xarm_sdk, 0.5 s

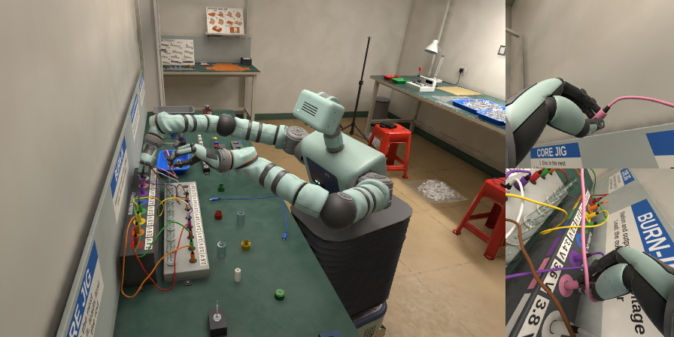R 783 -251 153, 31 -10 -95, 52 85 8, 0, tips 12 34 104, 21 44 106, 4 39 104. L 753 85 354, 89 -26 -37, -44 -35 -83, 7, tips 14 -28 104, 20 -48 105, 7 -46 104. Base. Camera 946 884 747, -42 -79 -45, -89 45 5
right.set_servo_cartesian([783.0, -251.2, 153.1, 175.1, 18.4, 147.2])
right.set_gripper_position(0)
right.move_thumb(12.0, 34.0, 104.4)
right.move_index(21.3, 44.5, 105.8)
right.move_middle(4.5, 39.1, 104.1)
left.set_servo_cartesian([753.1, 85.3, 353.8, -114.0, -25.4, -95.2])
left.set_gripper_position(70)
left.move_thumb(13.7, -27.6, 104.4)
left.move_index(20.5, -47.7, 104.9)
left.move_middle(7.0, -46.0, 104.4)
base.move(0.0, 0.0, 0.0)

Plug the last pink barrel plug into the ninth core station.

right.set_servo_cartesian([783.1, -254.1, 137.3, 175.8, 18.4, 147.3])
right.move_thumb(14.2, 45.3, 100.5)
right.move_index(18.9, 37.4, 103.2)
right.move_middle(4.8, 36.6, 102.6)
left.set_servo_cartesian([753.9, 84.6, 353.1, -114.0, -25.4, -95.2])
left.set_gripper_position(0)
left.move_thumb(14.3, -44.4, 98.4)
left.move_index(19.8, -44.5, 103.8)
left.move_middle(4.7, -35.8, 99.2)
base.move(-0.1, 0.0, 0.0)
